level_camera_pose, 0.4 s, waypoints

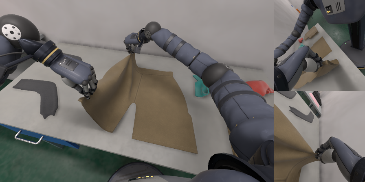R -34 409 618, -2 94 34, -87 -19 46, 0, tips 15 39 125, 22 52 126, 4 49 127, -12 47 122, -28 49 110. L -169 326 240, 3 100 -1, -97 3 23, 0, tips 14 -44 123, 22 -51 126, 5 -45 124, -12 -47 122, -28 -49 109. Base. Head -12 52. Camera 1356, 0 79 62, 100 0 0
R492602404498594534413481546000t500500500i500500500m500500500r500500500l500500500 L458581310503600499403503523000t500500500i500500500m500500500r500500500l500500500 B500500500 E500500

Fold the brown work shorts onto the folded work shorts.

R500599403495593535414478546000t502524490i497485494m500491495 L471575307503600499403503522000t508460475i496527485m501509493r500499500
